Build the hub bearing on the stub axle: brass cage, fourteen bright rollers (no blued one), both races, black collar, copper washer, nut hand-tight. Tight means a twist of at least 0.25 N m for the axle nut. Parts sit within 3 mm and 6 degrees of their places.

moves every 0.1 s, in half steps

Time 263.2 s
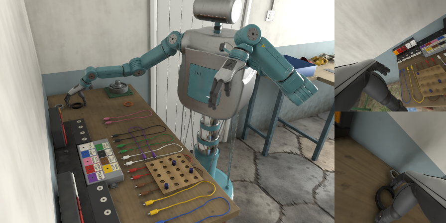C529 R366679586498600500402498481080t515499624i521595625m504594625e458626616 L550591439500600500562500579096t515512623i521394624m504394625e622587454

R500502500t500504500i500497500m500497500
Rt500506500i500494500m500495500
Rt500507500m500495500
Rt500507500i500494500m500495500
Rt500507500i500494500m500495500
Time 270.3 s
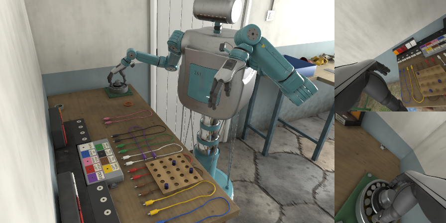C529 R420664644500600502402501480077t515501624i521593626m504593626e512632659 L549591439500600500562500579096t515512623i521394624m504394625e622587454

R500454500
R500446500
R500456500
R501474498
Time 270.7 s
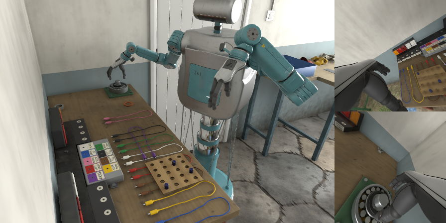C529 R420655644500600502402501480077t515501625i521593626m504593626e510629661 L550591439500600500562500579096t515512623i521394624m504394625e622587454

R500490500
hold
hold
R500500500
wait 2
Rm500499499
Rt500497500i499504500m500487497
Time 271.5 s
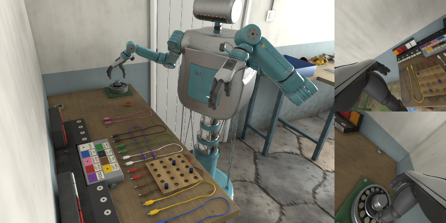C529 R420653644500600502402501480077t515501625i521593626m504593626e509628662 L549591439500600500562500579096t515512623i521394624m504394625e622587454

Rt500492500i497508500m501464482
Rt500489499i495511499m502457463
Rt500490498i495508498m502467454
hold
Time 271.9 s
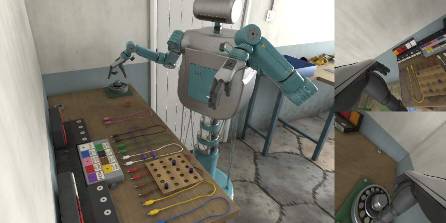C529 R420653644500600502402501480070t515489623i516605624m506546583e509628662 L549591439500600500562500579096t515512623i521394624m504394625e622587454

Ri499502499
hold
hold
R505500489500496500500t500511502i500495502m500500499
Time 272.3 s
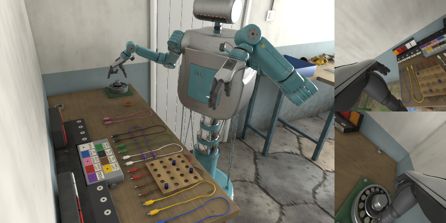C529 R420653644500600502402501480072t515488623i515606624m506544575e509628662 L549591439500600500562500579096t515512623i521394624m504394625e622587454

R513500477500490500500t500516501i500489502
R526508453500482500500t500516498i500485500
R535518433500472500500t500512493i500487497
R543530421500466500500t500505495i500490492
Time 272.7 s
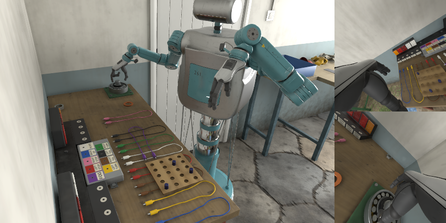C529 R425656633500600502407501464044t515507620i515588623m506544574e512630661 L550591439500600500562500579096t515512623i521394624m504394625e622587454

R547540415499464502500t500503495i500495493
R545546413499464502500t500507500i500492497m500500499
R545546413498464499500t500501498i500500499m500499500
R545546413498464499500t499499498i500501499
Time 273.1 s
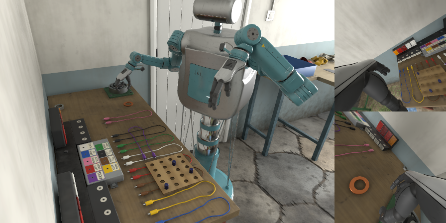C529 R435666614499600502419500441036t515511618i515582618m506544574e517633658 L550591439500600500562500579096t515512623i521394624m504394625e622587454

R547544415498466501500t500497498
R539538426499470502500
R531534442500476500500i500501500
R518526464498484499500
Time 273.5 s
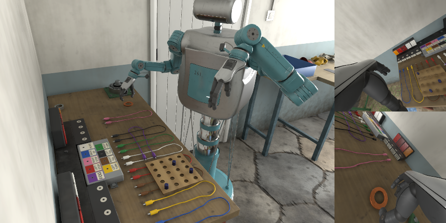C529 R443674600498600501433499426039t515509617i515584617m506543574e519635656 L550591439500600500562500579096t515512623i521394624m504394625e622587454

R509518484
R503510497500498500500
R500504500
hold
hold
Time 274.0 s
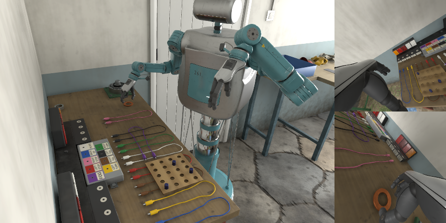C529 R443675599497600501434499425040t515509617i515585617m506543574e519636655 L549591439500600500562500579096t515512623i521394624m504394625e622587454

hold
R500508500
R500518500
R500528500
R502530501
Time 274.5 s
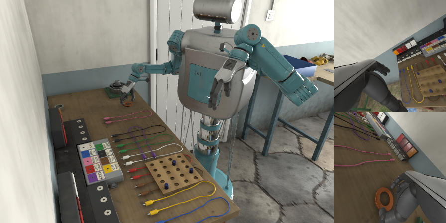C529 R443679599497600501434499425040t515509617i515585617m506543574e520637654 L550591439500600500562500579096t515512623i521394624m504394625e622587454

R502522501
R502514501
Rt501505493i500495493
R499514502
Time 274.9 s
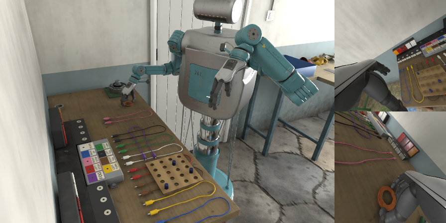C529 R444681599497600502434499425039t514509616i515585617m506543574e520637654 L550591439500600500562500579096t515512623i521394624m504394625e622587454

Rt501505493i500495493
Rt500503501i500496501
Rm500500498
Rt500504500i501494498
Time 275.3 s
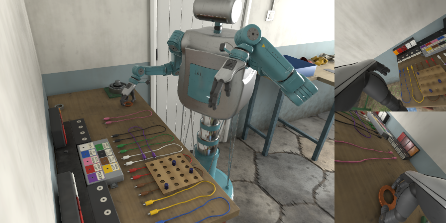C529 R443682599497600501434499425034t515513611i515581612m506543574e520637654 L550591439500600500562500579096t515512623i521394624m504394625e622587454

Rt500505498m500500498
hold
hold
R500500500
hold
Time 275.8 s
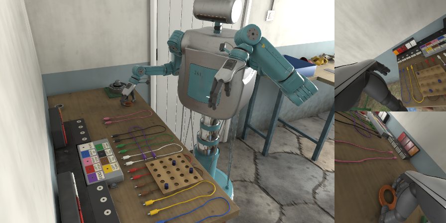C529 R444682599498600501434499425034t515514609i515581610m506543572e520637654 L549591439500600500562500579096t515512623i521394624m504394625e622587454

hold
R500498500
hold
hold
Rt500506499i501493499m500500498
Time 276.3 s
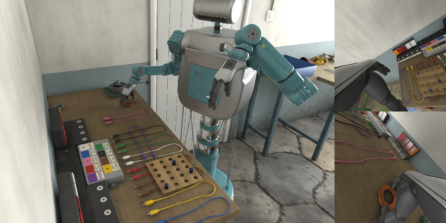C529 R444682599497600501434499425034t515513610i515581610m506543572e520637654 L549591439500600500562500579096t515512623i521394624m504394625e622587454

R500498500
Rt500507499i501492499
R500498500t500508498i501491498
hold
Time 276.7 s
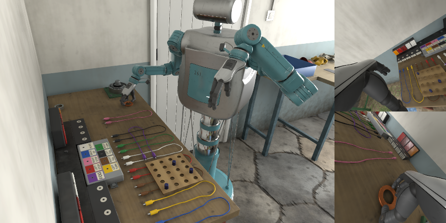C529 R444682599497600501434499425033t515513610i515581610m506543570e520637654 L549591439500600500562500579096t515512623i521394624m504394625e622587454

R500498500t500509498i501490497m500501499
hold
R500498500t501510498i502488497
hold
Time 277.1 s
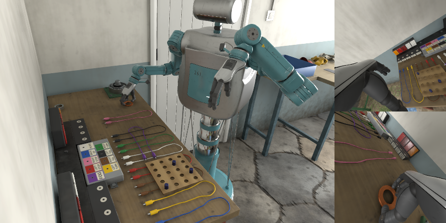C529 R444681599497600501434499425034t515513610i516581610m506544569e520637654 L549591439500600500562500579096t515512623i521394624m504394625e622587454

R500498500t501512498i502487497m500500499
R500498500
R500496500t500513497i501486496
R500496500
R500494500t500515497i502485496m500500499
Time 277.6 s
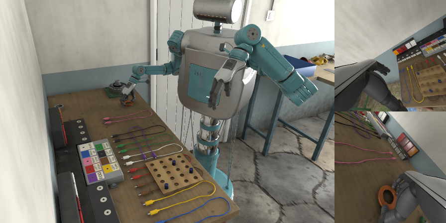C529 R444681599497600501434499425034t515513610i515581610m506544568e520637654 L549591439500600500562500579096t515512623i521394624m504394625e622587454

R500492500
R500492500t500516496i502483495m500500499
R500492500
R500492500t501517496i503482495m500500499
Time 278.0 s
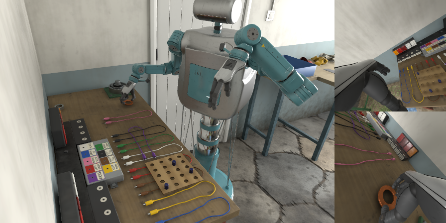C529 R444679599497600501434499425034t515513610i515581610m506544567e520637655 L549591439500600500562500579096t515512623i521394624m504394625e622587454

R500494500
Rt501519495i503481494m500500499
hold
Rt501520495i503480494m500500499
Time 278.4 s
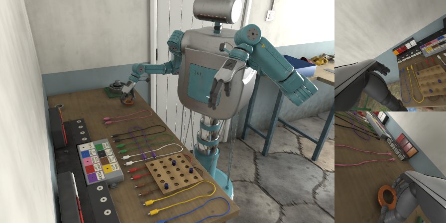C529 R444678599497600501434499425034t515513610i516581610m506544566e520636655 L549591439500600500562500579096t515512623i521394624m504394625e622587454

R500498500
R497492503t501521494i503479493m500500499
R495484511500502500500
R487474525500506500500t501523494i502477492m500501499
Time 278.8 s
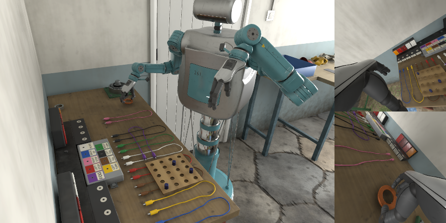C529 R443677600497600501434499425034t515513610i516581610m506544565e519636655 L549591439500600500562500579096t515512623i521394624m504394625e622587454

R477466544500510500500
R468460564500512500500
R459454578500516500500t501525492i504476491m500500499
R456446583500516500500
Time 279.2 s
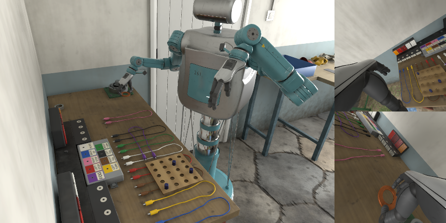C529 R437668612497600501427499431034t515513610i515581610m506545565e518631660 L549591439500600500562500579096t515512623i521394624m504394625e622587454

R455442585500518500500e480476519
R453442587500518500500t501526491i504474490m500500499e477478516
R452448588500518500500
R455462585502516501500
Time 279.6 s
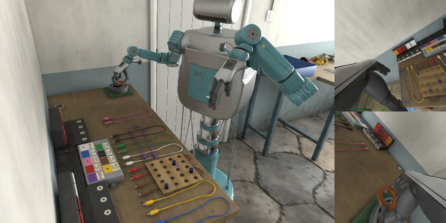C529 R427657631498600501419499441034t515514610i516581610m506545563e513626664 L549591439500600500562500579096t515512623i521394624m504394625e622587454

R460478576502516501500
R469500560500512500500
R478516542500508500500
R488520521
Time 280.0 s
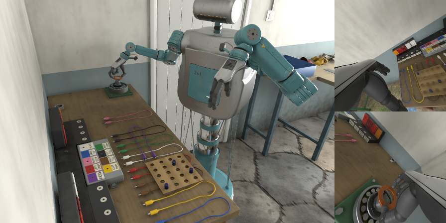C529 R420656644498600501414499448034t515514610i516581610m506545563e509624665 L549591439500600500562500579096t515512623i521394624m504394625e622587454

R496518507502502501500
hold
hold
R500500500
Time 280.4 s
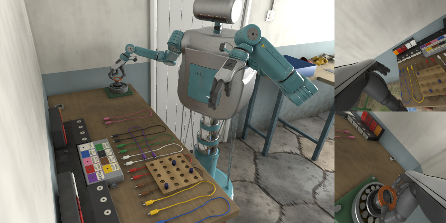C529 R420658645498600501414499449034t515514610i516581610m506545563e509624665 L549591439500600500562500579096t515512623i521394624m504394625e622587454

hold
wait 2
R500500500499500498500
R500500500495500495500
R499502502493500494500
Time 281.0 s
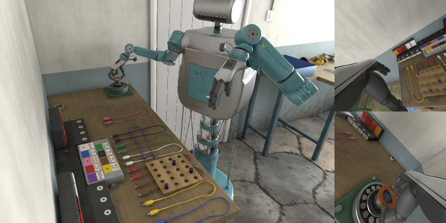C529 R420658645500600499414500449034t515514610i516581610m506545563e509624665 L549591439500600500562500579096t515512623i521394624m504394625e622587454

R499502502493500494500
R499504502495500495500
R499508502495500496500
R500510500
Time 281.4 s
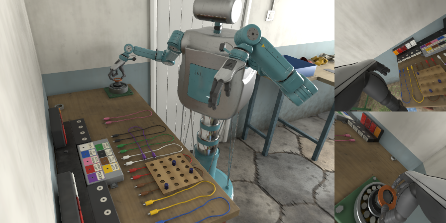C529 R420659645503600495414501449034t515514610i516581610m506545563e507624665 L549591439500600500562500579096t515512623i521394624m504394625e622587454

R500510500
R500508500
hold
R500504500
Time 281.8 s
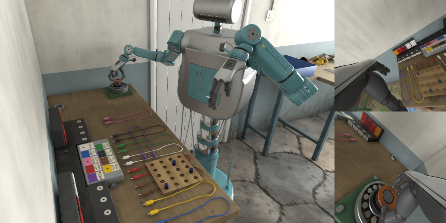C529 R420661645503600495414501449034t515514610i516581610m506545563e507625664 L549591439500600500562500579096t515512623i521394624m504394625e622587454

R500508500
R500516500
R500522500
R500522500
